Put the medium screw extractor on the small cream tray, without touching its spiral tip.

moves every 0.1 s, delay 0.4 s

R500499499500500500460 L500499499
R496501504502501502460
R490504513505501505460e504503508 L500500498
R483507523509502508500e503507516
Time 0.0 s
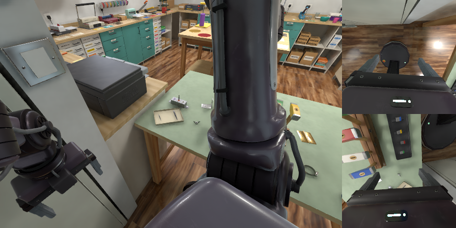C542 R557588373500600500440500420110e514487312 L438598291500600500560500580110e433490220

R477511531512503511500e503510521
R473514538514503514500e511510522
R470516542515504516460e515512524
R468517544515504517460e517514525
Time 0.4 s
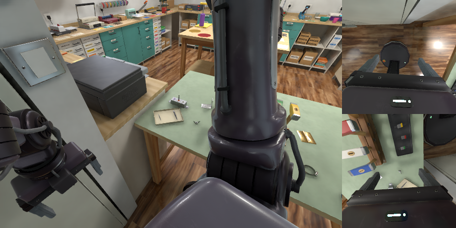C542 R554590378495600505439501421110e515488313 L438598291500600500560501580110e433490220

R468518544516504517460
R468519543516504516472
R469519542515504516500
R471518540513503516500
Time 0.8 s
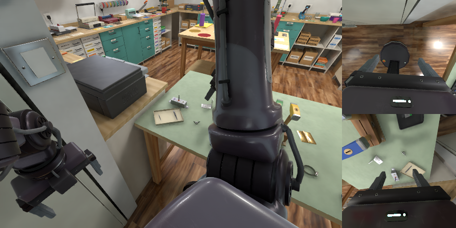C542 R543596393478595523435503424075e518492322 L438598291500600500560500580110e433490220

R474517536512503514500
R479515529511502511500
R484511522509502509500
R491506513505501506500 L500499498
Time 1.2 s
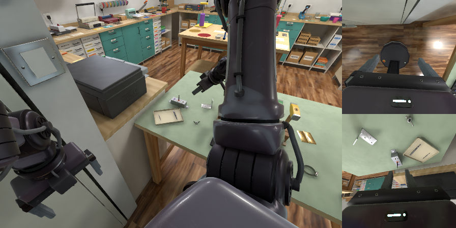C542 R529605412459580544430503429033e529500333 L438598291500600500560500580110e433490220

R496501504
hold
hold
hold
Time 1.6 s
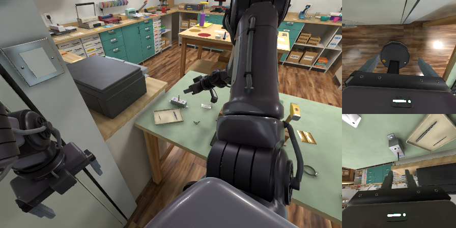C542 R519612427447563557427500432033e538510341 L438598291500600500560500580110e433490219

R501499499
hold
R501498498
hold
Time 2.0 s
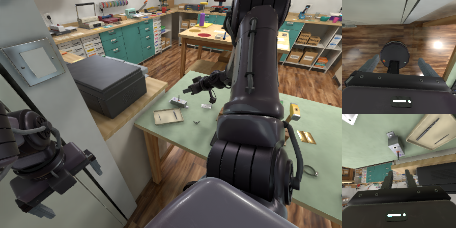C542 R519612428446562557427500432033e540512342 L438598291500600500560500580110e433490219

hold
hold
R498508501
R496517503
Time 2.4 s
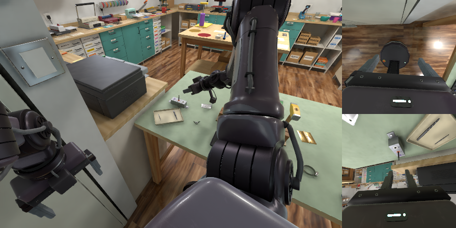C542 R519612428446562557427500432033e540512342 L438598291500600499560501580110e433490219

R494522505
R492524507
R491525509
R490524509
R490519509
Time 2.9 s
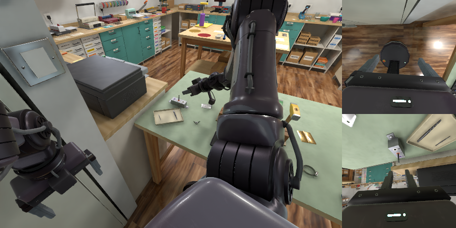C542 R518616429446562557427500432033e541515344 L438598291500600500560500580110e433490220

R491514509
R492509506
R495505504
R497501501
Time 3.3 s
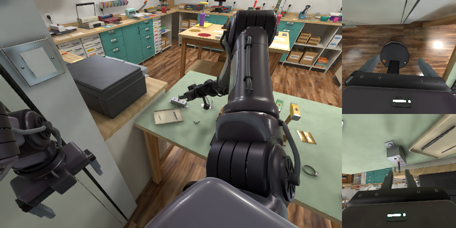C542 R514628433446562557427500431033e542524348 L438598291500600500560501580110e433490219

hold
hold
hold
hold
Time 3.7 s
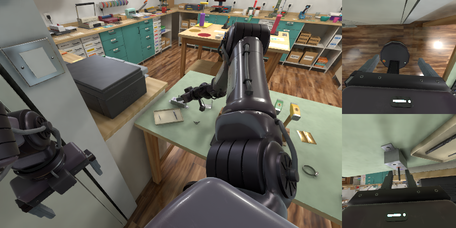C542 R510633436446562557427500432033e543530351 L438598291500600500560501580110e433490219

hold
hold
R500498498
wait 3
R500498499501500500467
hold
R500499498
hold
hold
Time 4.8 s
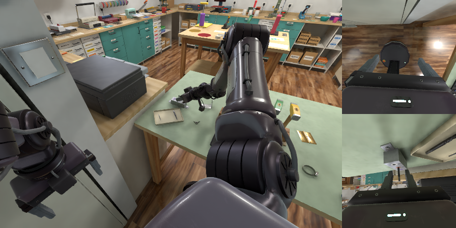C542 R510633437446562557427500432033e543530351 L438598291500600500560501580110e433490219

hold
hold
hold
R500495498
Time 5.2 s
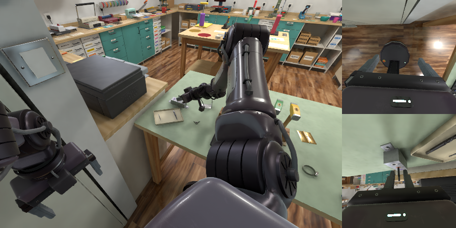C542 R510633437446561558427500432016e543530351 L438598291500600500560501580110e433490219

R500489498
R500481499
R500473499
R500474498502498498500
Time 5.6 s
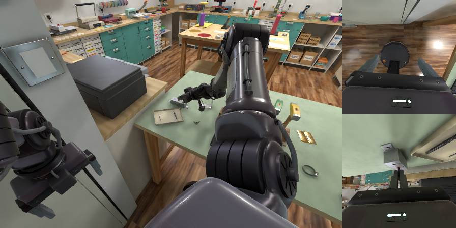C542 R510633437446561558427500432004e543530351 L438598291500600500560501580110e433490219

R500484498505493493500
R500491498509489488500
R501492498511485485500
R499491495513482482500
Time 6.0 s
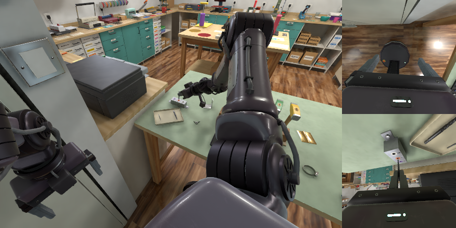C542 R510624437446561558427501431004e541524349 L438598291500600500560501580110e433490219

R498491492515480480500
R496491489516479479500
R495493487516478479500
R494496486515477479500
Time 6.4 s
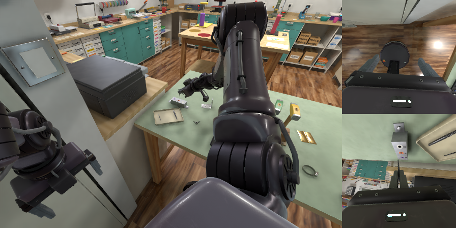C542 R510620436448564556444524421004e536520347 L438598291500600499560501580110e433490219

R494498485515477479500
R493499483515477479500
R492500481515477479500
R491501481515476479500
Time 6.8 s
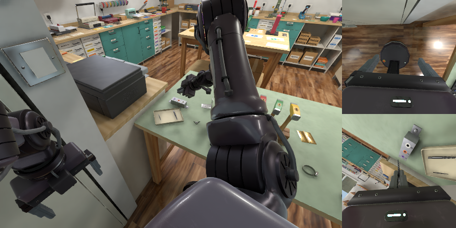C542 R508617432450567555485556418004e524516346 L438598291500600500560501580110e433490219

R490503480514476479500
R491505480514476480500
R490507480514475480500
R490508481513475480500
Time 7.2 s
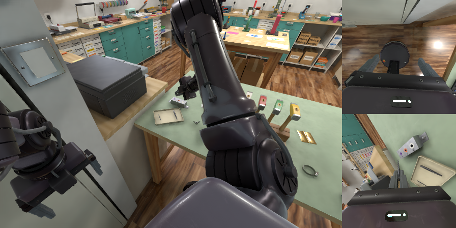C542 R505618424454570554532570436004e511515343 L438598291500600499560501580110e433490219

R490509481513475480500
R491510482513474480500
R491512483512474480500
R492514485512474481500
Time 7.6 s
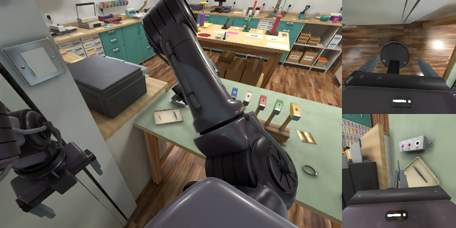C542 R500621416456573552572563471004e497517340 L439598291500600499560501580110e434490219

R493515487512474481500
R494515489512475482500
R495514491510477484500
R497512494508481486500
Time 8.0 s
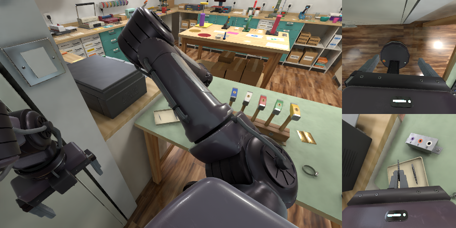C542 R496626409460577550591539514004e485523335 L439598291500600500560501580110e434490220

R498509497506485490500
R499506498504491494500e497507500
hold
hold
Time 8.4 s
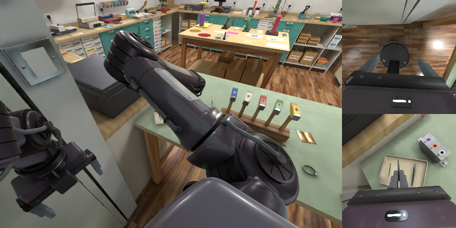C542 R494633405462579548585510551004e476532332 L439598291500600500560501580110e434490220

R501498498500500500500
hold
hold
R500503499
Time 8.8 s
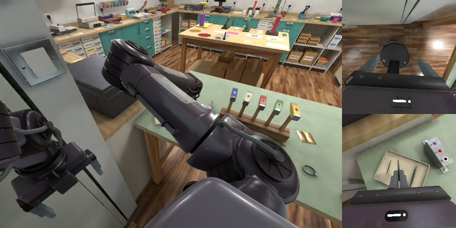C542 R493636405463580548579500561004e474535332 L439598291500600500560501580110e434490220

R500507499
R500510499
R500511499
R500509499
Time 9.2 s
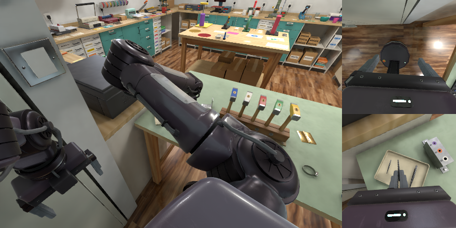C542 R493636405463580547579500561004e474535332 L439598291500600500560501580110e434490220

R500506499
R500503499
R500502499
hold
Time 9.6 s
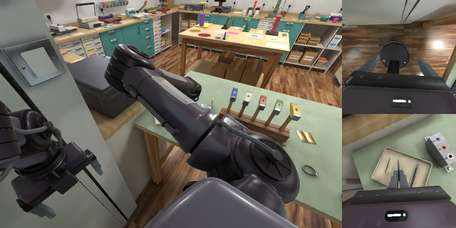C542 R493640405463580547579500561004e474538333 L439598291500600500560501580110e434490220

hold
hold
R501498499501500500516
hold
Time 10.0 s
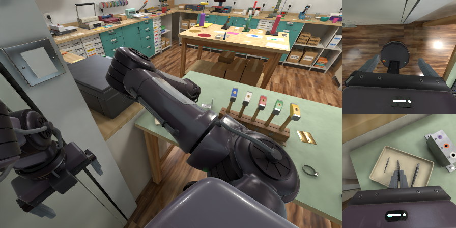C542 R493642405463580547579500561004e474539334 L439598291500600500560501580110e434490220

hold
hold
hold
hold
R500496498
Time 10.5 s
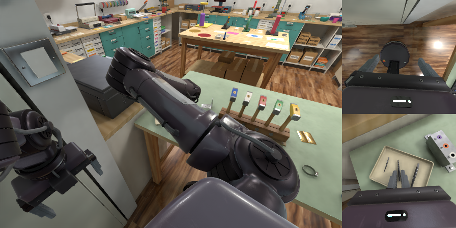C542 R493642405463580548579500561017e474540334 L439598291500600500560501580110e434490220

R501489497
R503480495
R506471492
R508463489
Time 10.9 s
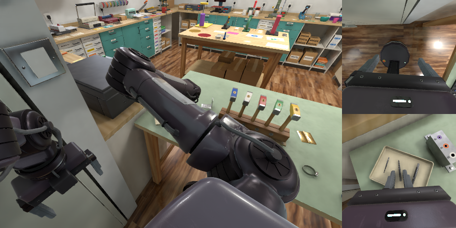C542 R493642405463580548579500561020e474540333 L439598291500600500560501580110e434490220

R511460485
R511464484e503477490
R511471485
R508481489
